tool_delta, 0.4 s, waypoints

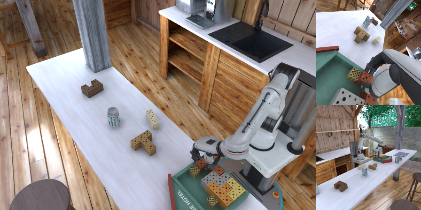R 222 1060 722, 2 100 3, -60 -1 80, 33, tips 21 40 176, 33 94 177, 9 94 178, -15 61 79, -31 59 72. Base. Camera 1133, 1 69 73, 100 -1 0

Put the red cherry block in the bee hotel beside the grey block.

R500500499500501500507t500496500i500503500m500504500r500500500l501500500 B500500500
